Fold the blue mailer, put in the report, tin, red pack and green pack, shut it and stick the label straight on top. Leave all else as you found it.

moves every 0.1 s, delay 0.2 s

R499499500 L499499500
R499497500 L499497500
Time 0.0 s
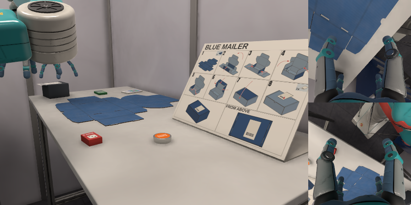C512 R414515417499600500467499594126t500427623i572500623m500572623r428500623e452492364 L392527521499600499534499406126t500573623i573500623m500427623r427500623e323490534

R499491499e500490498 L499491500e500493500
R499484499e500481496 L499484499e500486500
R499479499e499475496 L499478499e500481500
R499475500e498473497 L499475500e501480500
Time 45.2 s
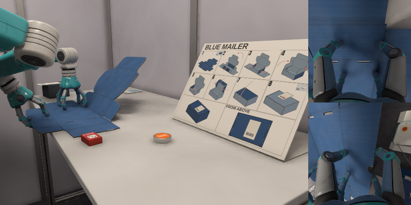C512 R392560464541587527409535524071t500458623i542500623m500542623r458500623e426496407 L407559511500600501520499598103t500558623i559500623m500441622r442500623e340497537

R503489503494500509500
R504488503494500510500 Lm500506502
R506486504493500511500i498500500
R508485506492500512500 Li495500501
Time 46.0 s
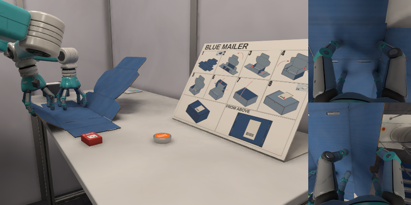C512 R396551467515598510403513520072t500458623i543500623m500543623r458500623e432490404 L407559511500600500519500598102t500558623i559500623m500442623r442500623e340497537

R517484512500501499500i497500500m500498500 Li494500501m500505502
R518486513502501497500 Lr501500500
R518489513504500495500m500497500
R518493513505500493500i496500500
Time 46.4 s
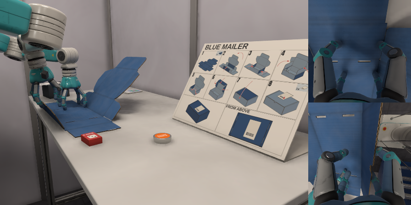C512 R402545470515598510403513520072t500458623i543500623m500543623r458500623e433486404 L407559511499600500519500598102t500558623i559500623m500443623r442500623e340497537

R517496512505500492500 Lm500503502
R516499511505500491500 Lm500503501
R515501511506500492500i495500499m500496500
R515504510505500493500 Lm500502501
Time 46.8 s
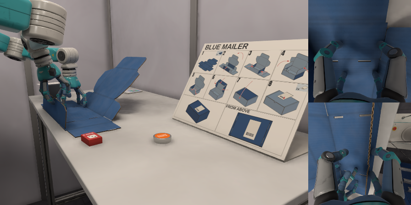C512 R409543475525595517405521521072t500458623i543500624m500543623r458500623e433484405 L407559511499600499519501598101t500558623i558500623m500443624r442500623e340497537

R513505508504501494500
Lm500501501
R502501502
R501501501 Lr499500500
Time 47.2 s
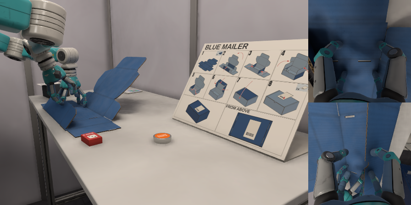C512 R415545479533592522407528523071t500458623i541500623m500542623r458500623e433484405 L407559511499600499519501598101t500558623i558500623m500443623r442500623e340497537

Rm500497499 Lm500500501
hold
Ri499500500
R497498498499500502500
R489495491496499506500m500499500e502495499 Lm500499501
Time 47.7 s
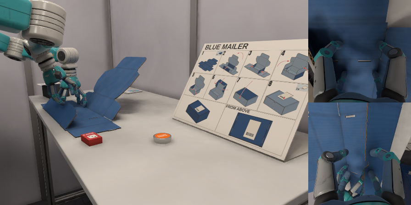C512 R415545479534591523407528523070t500458623i540500623m500541623r458500623e433484405 L407559511499600499519501598101t500558623i558500623m500443623r442500623e340497537

R481494486493498510500 Lm500499500
R478497485492499511500i501500501m500501501
R477504484493500509500m500502501 Lm500498500
R475511482495500507500i501500501
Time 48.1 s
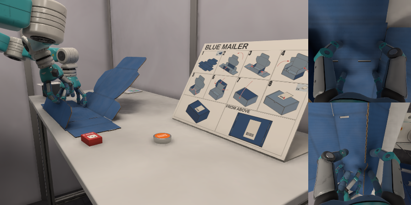C512 R410544476526595518405522521069t500458623i540500623m500540623r458500623e433482405 L407559511499600499519501598101t500558623i558500623m500443623r442500623e340497537

R477505483497500505500i501500500m500501500
R488480488
R502462489500500502500t500502500i497500500m500497500r503500500 Lm500497501
R515467483501499503500t500506500i491500499m500491499r508500499
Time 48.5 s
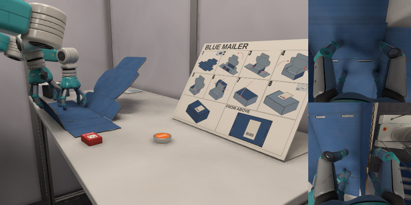C512 R400546468515598510403513519071t500458623i541500624m500542623r458500623e433486404 L407559511499600500519500598101t500558623i558500623m500443623r442500623e340497537

R522481476502499504500t500501500i498500500m500498500r502500500 Li496500501
R523490476502500504500t500501500i501500500m500501500r499500500 Lm500497500
R521495479502500503500m500502500r498500500 Lm500496500r501500500
R520497480502499503500i501500500m500501500r499500500
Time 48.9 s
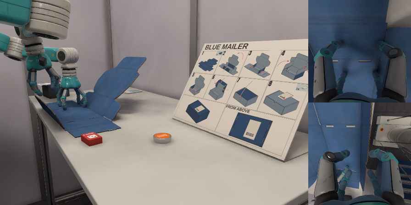C512 R404534461511599512402508519062t500461623i537500623m500537623r463500623e440480395 L407559511499600500519501598101t500558623i558500623m500443623r442500623e340497537

R522497477502499503500t500501500i497500500m500497500r502500500
R528496471503499504500t500505499i491500499m500491499r508500499
R535497468504499506500t500501500i498500500m500498500r502500500 Lm500495500
R541500470504499506500t500508499i490500498m500490498r510500498
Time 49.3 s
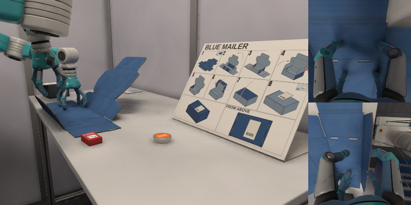C512 R414532452506599516402503518064t500461623i538500623m500538623r461500623e445480380 L407559511499600500519501598101t500558623i558500623m500443623r442500623e341497537

R545505477505499506500t500500501i502500500m500502500r499500500 Li497500500r501500501
R549512487506499506500r498500501
R551517495506500506500m500505501
R550519498506500505500t500499500 Lm500494500
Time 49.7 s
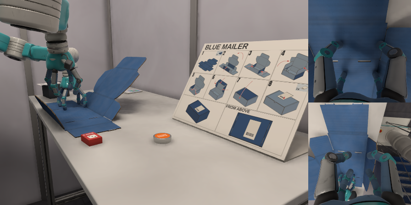C512 R430533439497598522402493516051t500467623i531500622m500531622r469500622e448480357 L407559511499600500519501598101t500558623i558500623m500443623r442500623e340497537

R546517499505499505500
R537513499504499504500 Li498500501m500494499
R529510500504500503500
R526509500504500502500 Lr501500500
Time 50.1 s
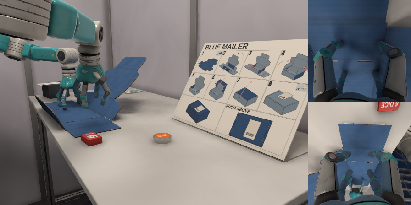C512 R451541438488595530403483515058t500464623i535500623m500535623r465500623e446484351 L407559511500600500519501598102t500558623i557500623m500443623r442500624e340497537

R522508499 Lm500498500
R511504500501500501500 Lm500503501r501500500
Li499500501
R499499500 Lm500505501
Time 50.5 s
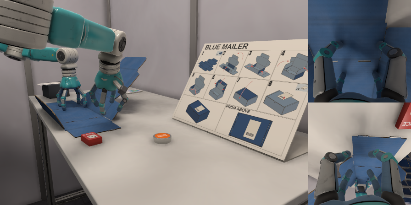C512 R463546437484593534403479513058t500464623i535500623m500535623r465500623e446486352 L407559511499600501520499598107t500558623i557500623m500438623r442500623e340497537

hold
R505502504500500501500 Lm500506501
R516507514501500504500 Lm500507501
R523512523502500507500 Lm500508501
